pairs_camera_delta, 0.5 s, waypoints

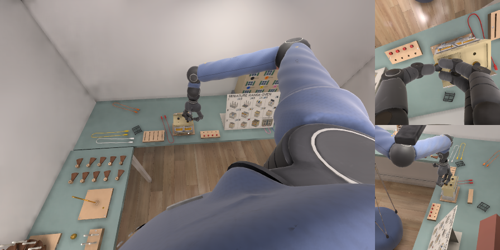R 36 -42 1000, 0 60 80, -95 -24 18, 6, tips 0 -17 159, 15 11 160, -15 14 161. Base. Camera 935, 0 -61 -80

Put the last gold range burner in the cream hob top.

position x=-85 y=-4 z=+3 rotation rx=+0.1 ry=-10.2 rz=-13.6 grip=-6 thumb thumb_x=+0 thumb_y=+2 thumb_z=-1 index index_x=+0 index_y=-1 index_z=+0 middle middle_x=+0 middle_y=-4 middle_z=-2 | base forward=+1 left=+0 turn_left=+0.0
